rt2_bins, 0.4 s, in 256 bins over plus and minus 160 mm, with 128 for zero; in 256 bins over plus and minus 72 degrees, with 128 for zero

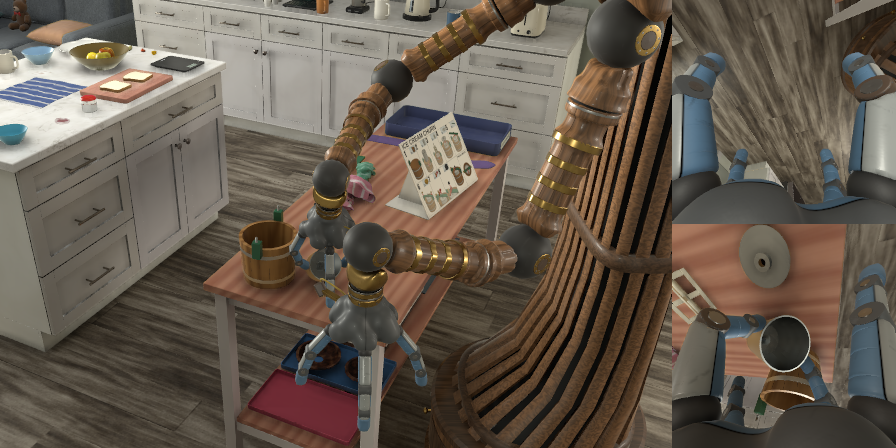R 611 29 754, 4 -28 -96, 99 12 0, 74, tips 0 -48 179, 127 0 173, 0 46 179, -118 0 176. L 542 514 820, 0 0 -100, 0 -100 0, 195, tips 0 110 179, 110 0 179, 0 -110 179, -110 0 179. Base. Camera 615 1502 1714, -2 -87 -50, -100 1 2

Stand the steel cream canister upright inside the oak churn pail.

0 116 117 145 147 130 128 178 128 128 128 128 128 128 128 128 128 128 128 128 128 128 128 128 128 128 0 128 128 128 128 128 128 128 128 128 128 128 128 128 128 128
